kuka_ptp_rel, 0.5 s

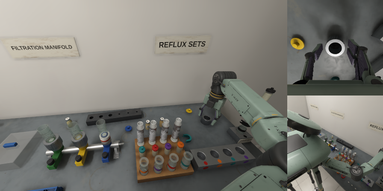R joints 79 100 -85 72 -82 98 51, 676 -414 891, -1 -1 -100, -84 -54 1, 68. Torso joints 604. Base. Camera 244 -7 1353, 83 -7 -55, -8 -100 0

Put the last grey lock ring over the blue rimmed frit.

PTP_REL {A1 0.17, A2 -0.60, A3 -0.49, A4 0.45, A5 -0.39, A6 -0.69, A7 0.14}
GRIP(37.8)
